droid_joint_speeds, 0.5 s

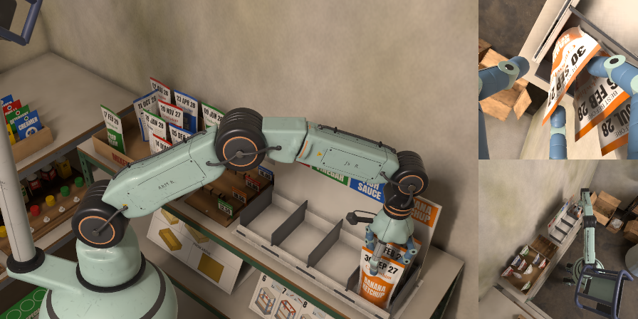R joints 75 48 57 3 76 -59, 141 -618 172, -9 3 -100, 95 -29 -10, 64, tips 0 -40 147, 34 20 147, -35 20 147. Torso joints 284. Base. Camera -719 -572 1146, 72 26 -64, 33 -94 -1

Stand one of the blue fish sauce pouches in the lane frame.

[-0.22, -0.50, 0.69, 0.03, -0.19, 0.32, 0.55, 0.000, 0.000, 0.000, 0.000, 0.000, 0.000, 0.000, 0.000, 0.000, 0.000, 0.000, 0.000, 0.000]
